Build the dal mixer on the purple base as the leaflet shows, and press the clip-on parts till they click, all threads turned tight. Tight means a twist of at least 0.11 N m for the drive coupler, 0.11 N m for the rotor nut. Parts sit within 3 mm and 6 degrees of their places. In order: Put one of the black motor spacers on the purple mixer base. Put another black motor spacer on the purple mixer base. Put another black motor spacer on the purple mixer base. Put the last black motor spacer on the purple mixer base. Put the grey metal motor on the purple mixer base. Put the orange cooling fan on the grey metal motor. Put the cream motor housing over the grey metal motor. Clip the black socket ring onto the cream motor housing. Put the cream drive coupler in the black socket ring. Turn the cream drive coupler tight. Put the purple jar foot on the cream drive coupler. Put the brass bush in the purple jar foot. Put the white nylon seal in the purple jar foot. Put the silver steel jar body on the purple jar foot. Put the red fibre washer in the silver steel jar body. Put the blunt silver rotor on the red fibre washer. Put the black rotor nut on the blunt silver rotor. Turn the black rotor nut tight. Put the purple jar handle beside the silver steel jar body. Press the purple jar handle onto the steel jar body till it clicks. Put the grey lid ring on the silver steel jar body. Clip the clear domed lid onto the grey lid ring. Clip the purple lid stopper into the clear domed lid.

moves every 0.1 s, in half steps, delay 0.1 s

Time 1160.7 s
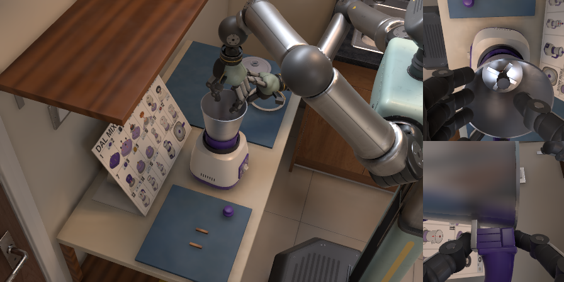C548 R532750530408500462500400500032t500474644i523588640m500523646r477587641e634727619 L521729498500600500409500542038t500529644i523473647m500473647r477473647e555645430

Ri500497502
Ri500496502
hold
Ri500499501
Ri500498501
R502498497i500499500
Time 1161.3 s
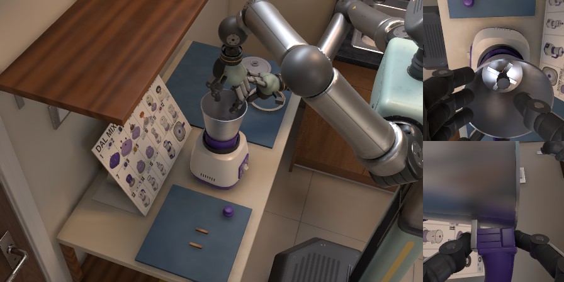C548 R532750530408500462500400500032t500474644i523584643m500523646r477587641e634727619 L521729498500600500409500542038t500529644i523473647m500473647r477473647e555645430

R503498495i500501499
Ri500499500
Ri500497501
hold
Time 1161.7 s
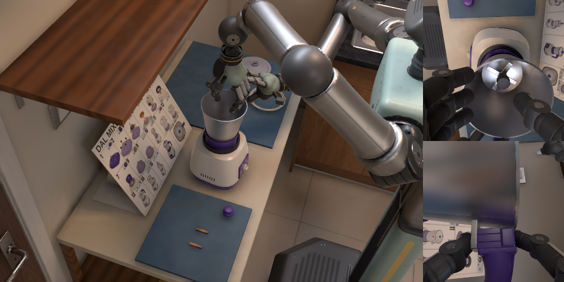C548 R532750530408500462500400500032t500474644i523580644m500523646r477587641e634727619 L521729498500600500409500542038t500529644i523473647m500473647r477473647e555645430

Ri500497501
Ri500497501
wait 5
Rt500526489m500462481r500501499 Lm500499500
R502498497t500508498m500488497
Rt500499500m500500501r500501500
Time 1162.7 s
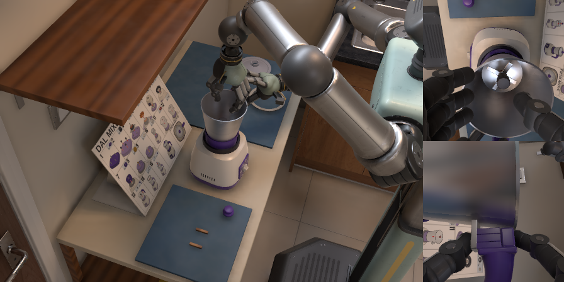C548 R532750529407500462500400500033t500473644i523578645m500524646r477585643e634727619 L521729498500600500409500542038t500529644i523473647m500473647r477473647e555645430

hold
Rm500500499
Rt500500499m500501499
Rt500498499m500503499r500500501
Rt500494500i500509495m500508500r500506496
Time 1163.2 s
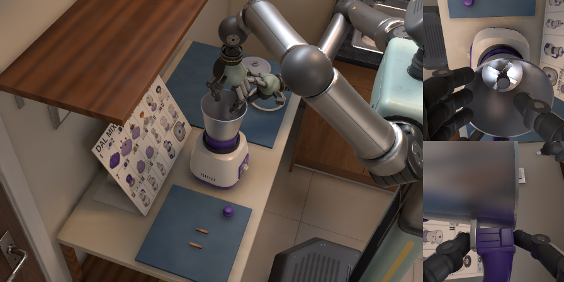C548 R532750529408500462500400500037t500471645i523578645m500525646r477587641e634727619 L521729498500600500409500542039t500529644i523473647m500472647r477473647e555645430

Rt500493500i500517491r500510493
Rt500496501m500505501r500510493
R504500498i500512492r500506495 L502500494
R516500499i500510492r500504497 L503502485
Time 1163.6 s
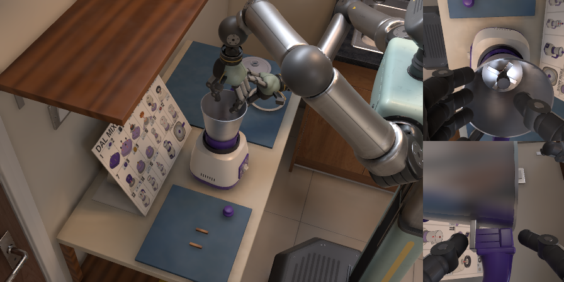C548 R532750529408500462500400500050t500465645i523593637m500533646r477595636e634727619 L521729498500600500409500542039t500529644i523473647m500472647r477473647e555645429

R532498503r500504496 L509510470
R558498512501498498500 L516530443
R573498522503492495500 L520554423
R564496538506484487500i500502499 L518578427
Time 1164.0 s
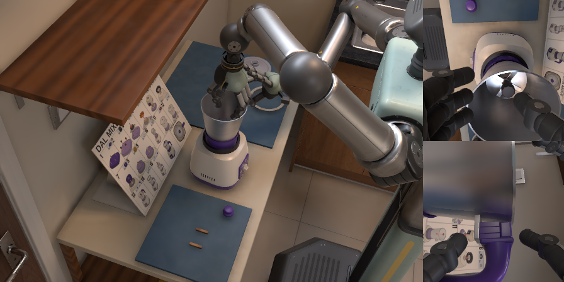C548 R541751532408501461499400499051t500465645i523601630m500533647r477595635e646724622 L523734489500600500409500542039t500529644i523473647m500472647r477473647e553648418

R548494554512476479500 L513600440e472544453
R538496561515474476500 L511610454e469548468
R532498562513474475500r500505496 L511612461e467552477
R519498560516474474500 L511610461
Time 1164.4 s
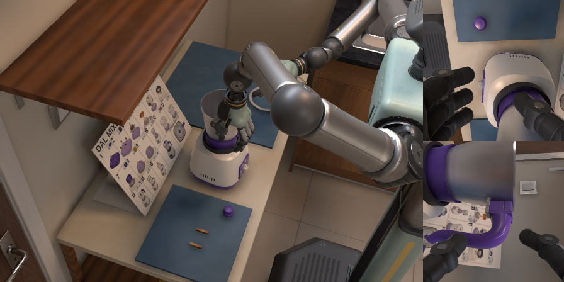C548 R550750541416515449488401490051t500465645i523602630m500533647r477595636e666712624 L526753478500600500409500542039t500529644i523473647m500472647r477473647e548656411

R501502557522478476500i500502498 L510612458e462578471
R464518551529484479500r500504497 L510610458
R430534546536488481500r500504496 L508612457e469586471
R416540546540488482500 L508606461e475584473
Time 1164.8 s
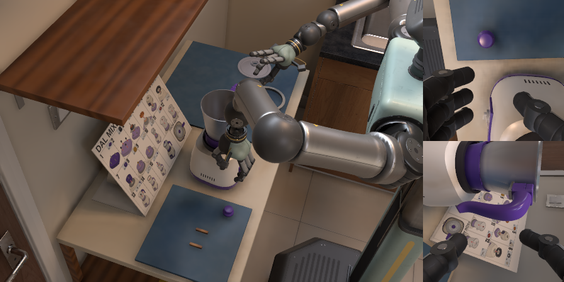C548 R548754554430541441474409468051t500465645i523601631m500533647r477600632e665707624 L528781469500600500409500542039t500529644i523473647m500472647r477473647e539676404

R419548545540490482500 L507594466
R429568541536490484500e386484495 L509566474502500501500e490558483
R442590533531490488500e395492489 L507536483e495546479
R455608525524492490500 L506514492
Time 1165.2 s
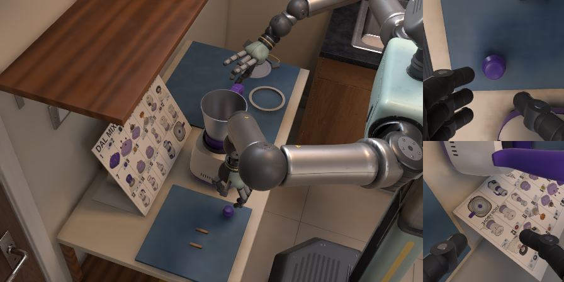C548 R531768564442564450467425443051t500465645i523601631m500533647r477602629e642705623 L529799462500600500409500542039t500529644i523473647m500472647r477473647e536689399

R468618521520494489500 L503504495
R478602524523492489500
R490556525525490489500
R516474519524490487500e477460494
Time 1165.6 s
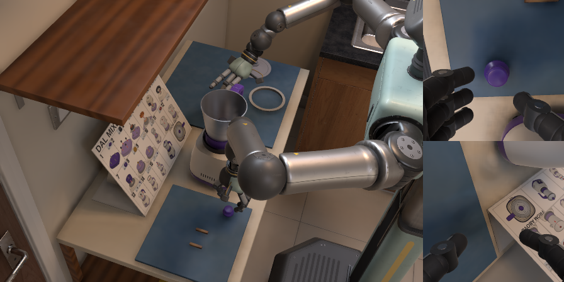C548 R524790569449574456466436431051t500465645i523601631m500533647r477602629e630708621 L530800462500600500409500542039t500529644i523473647m500472647r477473647e536690399

R538402512521490488500e506436499
R547368509518490488500e519426501
R553378508516490487500
R559416510520488485500
